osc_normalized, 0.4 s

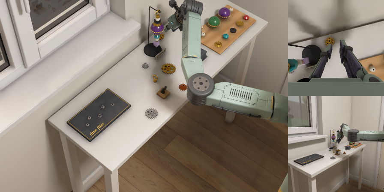R 932 20 74, 54 -3 -84, -5 -100 0, 22. Camera -230 1038 1541, 49 -37 -79, -59 -80 1

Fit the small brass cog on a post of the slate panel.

[0.062, 0.076, -0.049, -0.004, 0.084, 0.459, 0.63]
